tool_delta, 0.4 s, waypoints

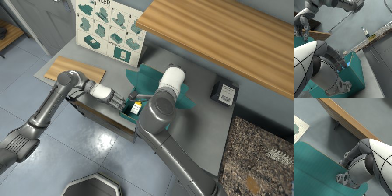R 142 455 287, 23 86 46, 39 -51 77, 4, tips 16 37 134, 25 58 136, 7 58 135, -12 58 132. L -67 668 234, 60 76 -25, -70 65 30, 35, tips 14 -25 134, 25 -77 135, 7 -77 135, -11 -77 131. Base. Camera 738, 11 91 40, 99 -12 0

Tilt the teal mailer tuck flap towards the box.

R500493498485500500496t504534484i496482490m499491495r500496498 L501502503499500500496t500500500i500503499m500503500r500500500 B500500500
